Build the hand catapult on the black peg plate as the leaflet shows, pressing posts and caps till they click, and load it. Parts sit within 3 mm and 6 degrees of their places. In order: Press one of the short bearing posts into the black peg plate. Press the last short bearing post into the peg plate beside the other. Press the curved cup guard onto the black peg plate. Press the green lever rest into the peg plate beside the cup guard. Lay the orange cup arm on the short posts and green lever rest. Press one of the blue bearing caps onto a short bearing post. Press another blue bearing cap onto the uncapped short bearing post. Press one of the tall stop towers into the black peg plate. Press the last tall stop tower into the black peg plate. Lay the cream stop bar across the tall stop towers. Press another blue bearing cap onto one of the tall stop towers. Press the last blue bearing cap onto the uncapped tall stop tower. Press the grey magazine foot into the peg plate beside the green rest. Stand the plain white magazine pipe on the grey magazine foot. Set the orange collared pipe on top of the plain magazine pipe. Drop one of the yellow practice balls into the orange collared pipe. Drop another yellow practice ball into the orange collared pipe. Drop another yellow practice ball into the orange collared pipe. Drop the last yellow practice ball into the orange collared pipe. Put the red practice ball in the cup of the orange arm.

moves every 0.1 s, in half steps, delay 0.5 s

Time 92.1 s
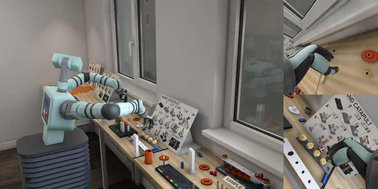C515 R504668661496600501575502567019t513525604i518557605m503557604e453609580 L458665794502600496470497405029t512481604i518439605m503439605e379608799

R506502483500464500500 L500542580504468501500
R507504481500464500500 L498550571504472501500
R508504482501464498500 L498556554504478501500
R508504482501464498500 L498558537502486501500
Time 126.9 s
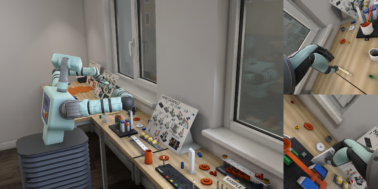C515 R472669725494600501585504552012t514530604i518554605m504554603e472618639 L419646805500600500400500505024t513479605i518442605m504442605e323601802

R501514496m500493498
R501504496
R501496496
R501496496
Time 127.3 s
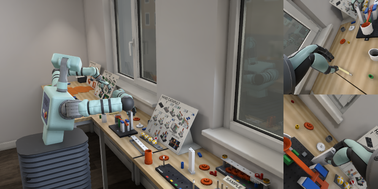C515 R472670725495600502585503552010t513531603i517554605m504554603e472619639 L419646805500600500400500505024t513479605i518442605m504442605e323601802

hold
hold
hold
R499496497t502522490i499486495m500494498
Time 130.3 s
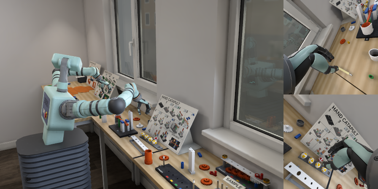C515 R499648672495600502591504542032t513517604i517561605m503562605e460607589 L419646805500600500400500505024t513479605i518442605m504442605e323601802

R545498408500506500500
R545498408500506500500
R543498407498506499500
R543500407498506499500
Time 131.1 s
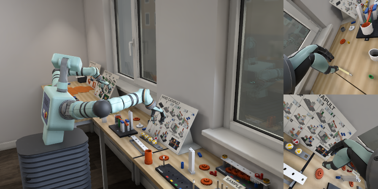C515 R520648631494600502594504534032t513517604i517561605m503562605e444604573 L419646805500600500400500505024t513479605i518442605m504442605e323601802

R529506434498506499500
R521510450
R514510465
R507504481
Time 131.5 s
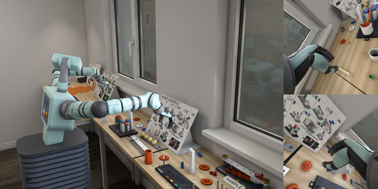C515 R531649610495600503595504530032t513517604i517561605m503562605e443604572 L419646805500600500400500505024t513479605i518442605m504442605e323601802

R499498496501502498500
R497496501
hold
hold
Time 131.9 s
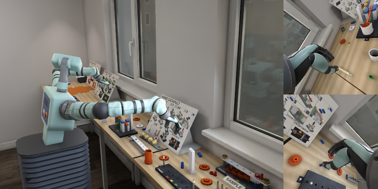C515 R536652598494600503596505528032t513517604i517561605m503562605e445606573 L419646805500600500400500505024t513479605i518442605m504442605e323601802

hold
R497498501
R497496503
hold
hold
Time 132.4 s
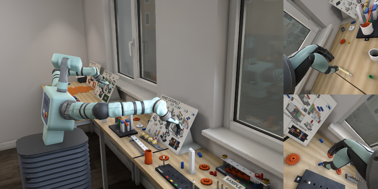C515 R537652598495600503596504527032t513517604i517561605m503562605e445607573 L419646805500600500400500505024t513479605i518442605m504442605e323601802

hold
B501496500
B506485500
B511471500
B515459500
B517454500
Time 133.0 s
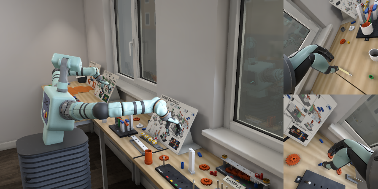C515 R537652598495600503596504527032t513517604i517561605m503562605e445606573 L419646805500600500400500505024t513479605i518442605m504442605e323601802

B517455500
B514461500
B509474500
R487486508498500499500 B504489500
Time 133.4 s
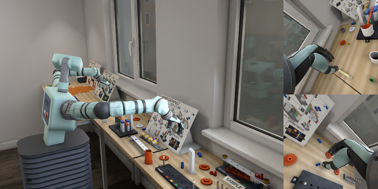C515 R543651593496600502596504527032t513517604i517561605m503562605e455607564 L425646800500600499400500505024t513479605i518442605m504442605e332601794

hold
hold
hold
hold
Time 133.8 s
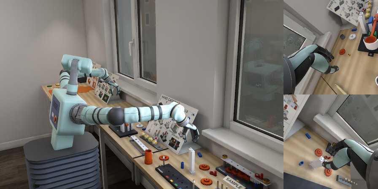C515 R560653577495600503596504527032t513517604i517561605m503562605e467606552 L442645784499600500400499505024t513479605i518442605m504442605e344601782

hold
hold
hold
hold
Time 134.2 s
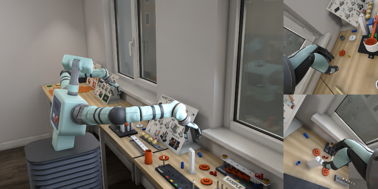C515 R558651578495600502596504527032t513517604i517561605m503562605e468606552 L441646785500600500400500505024t513479605i518442605m504442605e345601782

R497496501
R498500499t500501500i500501500
R497508501498500495500i500500501m500499500
R497516503495500490500
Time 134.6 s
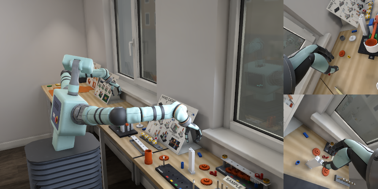C515 R560652577495600503596504527032t513517604i517561605m503562605e468607552 L442645784500600500400500505024t513479605i518442605m504442605e345601782

R495526502i500499500
R496532501499500497500
R497520501
hold
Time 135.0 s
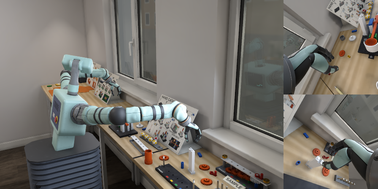C515 R559652578495600502596504527032t513517604i517561605m503562605e467606551 L442646784500600500400500505024t513479605i518442605m504442605e345601782

hold
hold
R498496499
R498500499
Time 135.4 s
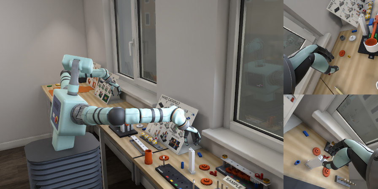C515 R559659578500600500596500527030t513518604i517561605m503561605e467607551 L442646784500600500400500505024t513479605i518442605m504442605e345601782

R499514497
R501528496
R501534498
R498536499501498498500
R496536499
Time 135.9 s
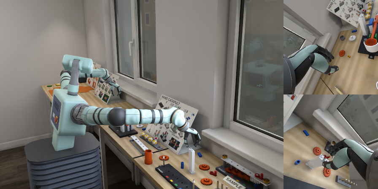C515 R559659578500600500596500527030t513518604i517561605m503561605e467607551 L442646784500600500400500505024t513479605i518442605m504442605e345601782

R496532499
R497524501
R497514501
R498506499
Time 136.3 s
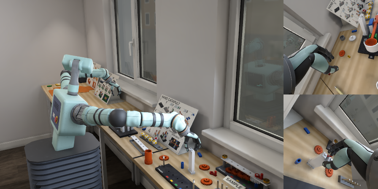C515 R560667578500600500596500528030t513518604i517561605m503561605e468609551 L442646784500600500400500505024t513479605i518442605m504442605e345601782

R498500499
hold
hold
Rt500506501i501497501m500496501
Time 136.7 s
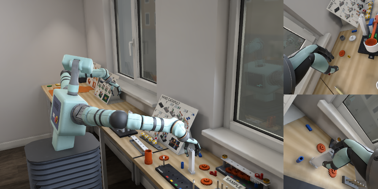C515 R559673578500600500596500528030t513518604i517561605m503561605e469611551 L442646784500600500400500505024t513479605i518442605m504442605e345601782

Rt501510499i501493499m500493498
Rt501512499m500493498
Rt502512497i501493498m500493497
Rt502511497i500493498m500493497
Rt501512497i500493498m500493497
Rt500512497
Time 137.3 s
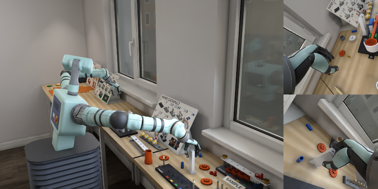C515 R560674578500600500596500528027t513520605i518560606m503559606e469611551 L442646784500600500400500505024t513479605i518442605m504442605e345601782

Ri500493498
Rt499513496
hold
hold
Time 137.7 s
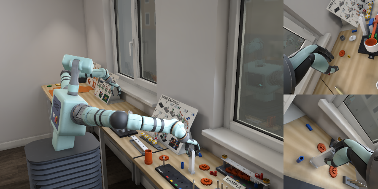C515 R560674578500600500596500528012t515529603i519554604m503553603e469611551 L442646784500600500400500505024t513479605i518442605m504442605e345601782

R498468499 L495484509500508500500t500502500i500498500m500498500
R495438502 L492476518500516500500
R484424516 L490488530500524500500
R472422531 L486504540500532500500
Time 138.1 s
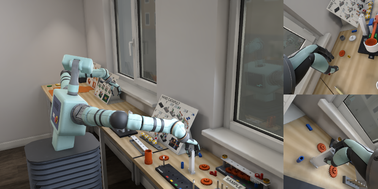C515 R560674578500600500596500528011t514529604i520553604m503552603e469611551 L442646784500600500400500505024t513479605i518442605m504442605e345601782

R459434551500498500500 L486516542500536500500
R445448568500496500500 L485522543500534500500
R438460574499494502500 L486524542500534500500
R435466577501494503500 L486528542500536500500
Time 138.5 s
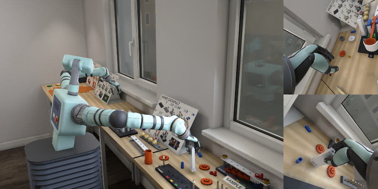C515 R559666578500600500596500528011t514529604i520553604m503552603e466608550 L441643787500600500401500514027t512481605i518440605m504441605e346601782

R435472577502496501500 L488532540503536499500
R435476579502496501500 L488536540503534499500
R432478580502494501500 L486540540502534501500
R432480580501494503500 L487544542502536501500e550556513
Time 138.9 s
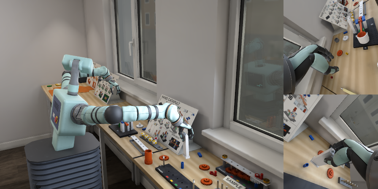C515 R549653591501600500596499530011t513529604i520553604m503552603e461602548 L438647797500600499408500539028t512481605i518440605m504440605e350604784

R435482579501494503500 L487554542502536501500e553574512
R434484581 L486566540501534503500e556576504
R432486580502494501500 L488576536501530503500e563576501
R432488580 L489584532502528501500e568574494
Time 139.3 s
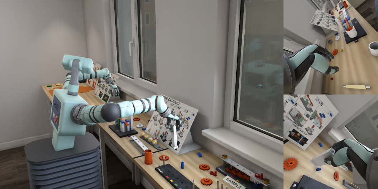C515 R535647608501600500594499533011t513529604i520553604m503552603e459600548 L436655806501600500422501563028t512481605i518440605m504440605e358610786

R432488580499494502500e555516542 L492582523502520501500e560566487
R435488579499494502500e558512552 L494570511502510501500e546554489
R433490578501494503500 L497554503504504501500e531542490
R433492578 L498538499e523530493
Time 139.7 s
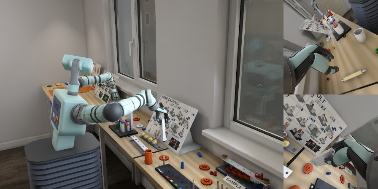C515 R520644626501600500593499536011t513529604i520553604m503552603e464602551 L433669815500600499442501582028t512481605i518440605m504440605e369626788

R433492578500496500500 L497518497502500501500
R433494578500494500500
R433494578502494501500 L498496499
R433494578502496501500
